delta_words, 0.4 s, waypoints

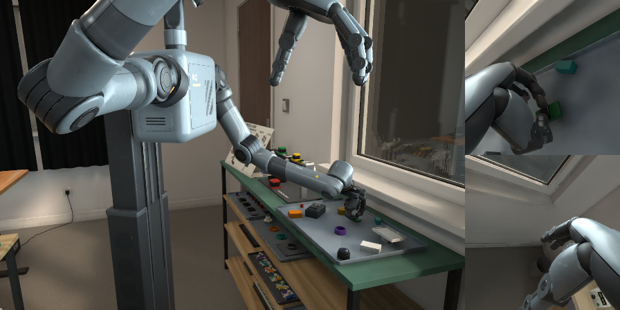R 117 -8 473, 0 100 0, 91 0 -42, 96, tips 17 -13 122, 29 106 123, 6 107 125, -18 107 121. L 438 492 1139, -4 99 10, -77 3 -64, 1, tips 17 -33 108, 25 -58 109, 6 -44 67, -13 -41 59. Base. Camera 515, 0 21 98, 100 2 0

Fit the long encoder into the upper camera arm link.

R right 0t500500500 L right 1 up 15 near 1 close 1t501492497i499507496m500499497r500499499 B500500500
